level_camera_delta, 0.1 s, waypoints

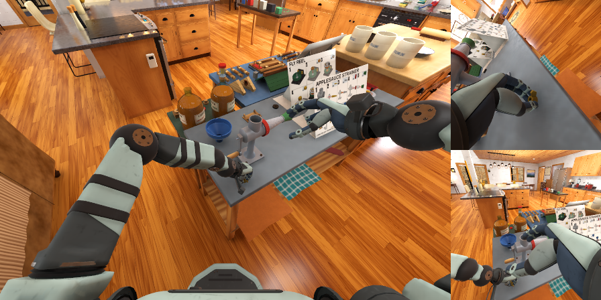R 160 264 304, -72 67 17, 20 -4 98, 64, tips 13 1 104, 20 77 105, 5 78 105, -8 33 55. L 82 648 372, 0 100 0, -77 0 -64, 8, tips 14 -28 105, 20 -50 105, 5 -48 106, -8 -36 47. Base. Head 0 50. Camera 678, 0 77 64, 100 0 0

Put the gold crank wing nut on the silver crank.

R499500500500500500499t500500500i500500500m500500500r500500500 L501489500499499501492t501487496i499506498m500507497r500501501 B500500500
